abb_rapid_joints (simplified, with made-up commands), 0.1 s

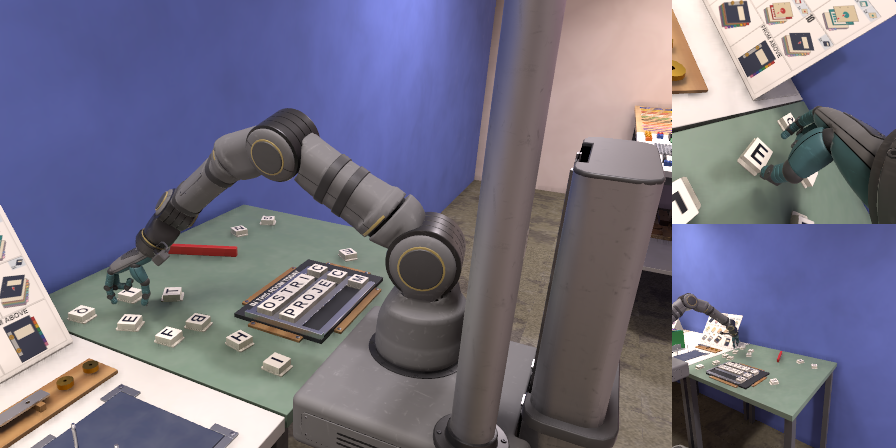R joints -10 51 -18 79 65 29 -74, 637 34 57, 0 0 -100, 92 40 0, 31, tips 13 9 104, 13 69 105, 6 37 62. Torso joints 550. Base. Camera -136 707 587, 41 -84 -35, -89 -45 3
MoveAbsJ [-9.7,51.4,-18.2,79.0,65.2,29.5,-74.0], v10, fine, tool0;
g_MoveTo 31.0;
Set_thumb [12.8,9.3,104.5];
Set_index [12.7,69.0,105.4];
Set_middle [5.7,36.9,61.9];
Set_torso [549.8];
Set_base [0.0,0.0,0.0];

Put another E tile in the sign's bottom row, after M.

MoveAbsJ [-9.9,51.4,-18.2,79.1,65.2,29.4,-73.9], v30, fine, tool0;
g_MoveTo 31.1;
Set_thumb [12.8,9.2,104.5];
Set_index [12.8,68.4,105.4];
Set_middle [5.7,36.9,61.5];
Set_base [0.0,-0.9,0.0];
